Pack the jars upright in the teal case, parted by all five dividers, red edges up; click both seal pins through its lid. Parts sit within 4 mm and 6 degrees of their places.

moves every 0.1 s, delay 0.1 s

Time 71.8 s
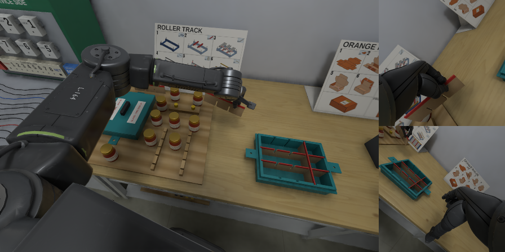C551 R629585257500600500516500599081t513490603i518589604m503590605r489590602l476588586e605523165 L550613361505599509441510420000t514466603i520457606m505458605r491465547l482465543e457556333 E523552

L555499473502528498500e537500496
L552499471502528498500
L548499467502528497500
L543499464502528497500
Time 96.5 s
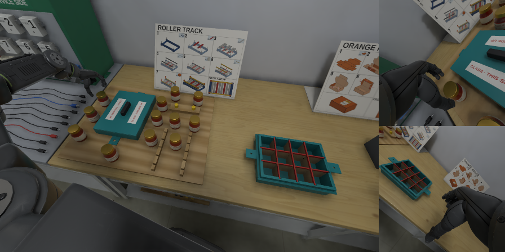C551 R629585258500600500516500599081t513490603i518589604m503590605r489590602l476588586e606523166 L404621396501600500455500411059t513497604i520425605m505425605r491466556l482467550e398555306 E523552

hold
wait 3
L501499499
L502499498
hold
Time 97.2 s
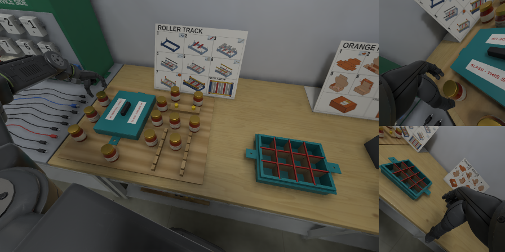C551 R629585258500600500516500599081t513490603i518589604m503590605r489590602l476588586e606523166 L404622396500600500455500411059t513497604i520425605m505425605r491466556l482467550e398556306 E523552

hold
L501499499
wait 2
L500503499t500496500i500502500m500503500
L500507499t500493500i500504500m500505500
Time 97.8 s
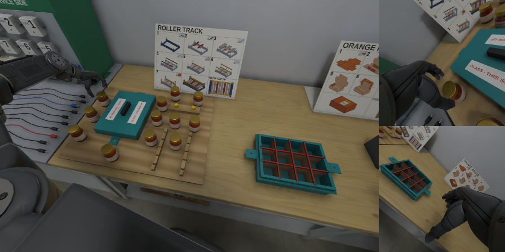C551 R629585258500600500516500599081t513490603i518589604m503590605r489590602l476588586e606523166 L404622396500600500455500411059t513497604i520425605m505425605r491466556l482467550e398556306 E523552

L500512499i500504500
L500513499t500494500i500504500m500505500
L501513499t500495500i500504500m500505500
L500510499t500496500i500504500m500505500
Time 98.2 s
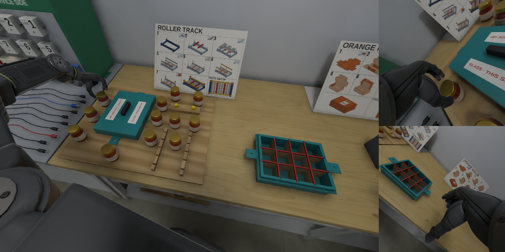C551 R629585258500600500516500599081t513490603i518589604m503590605r489590602l476588586e606523166 L404625396500600500455500411048t513490604i520429605m505430605r491466556l482467550e399557307 E523552

L500506499t500496500i500505500m500505500
Lt500497500i500505500m500505500
Lt500496500i500505500m500505500
Li500505500m500499500
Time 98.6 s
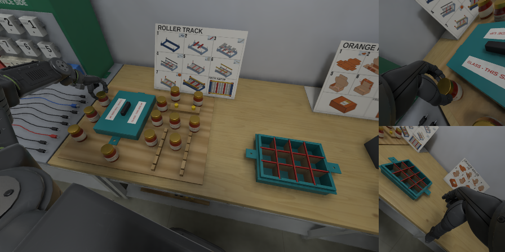C551 R629585258500600500516500599081t513490603i518589604m503590605r489590602l476588586e606523166 L404627396500600500455500411038t513486604i520434605m505435605r491466556l482467550e399558308 E523552

Lt500501500i500505500
Lt500496499i500502499m500503499
Lt501488498i499505499m500507499r500500498l500500498
L500498499t501487498l501500498
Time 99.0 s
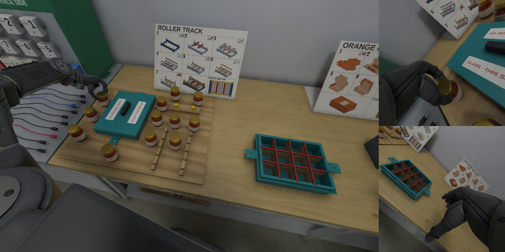C551 R629585258500600500516500599081t513490603i518589604m503590605r489590602l476588586e606523166 L404628396500600500455500411038t513486604i520437606m505435605r491466556l482467550e399558308 E523552

L500487499t500489498m500504499r500500497
L500474499t500488498i500506499m500505499l501499498
L501455499t500486498i500507499m500507498r500500498l501500498
L504442496r500500498
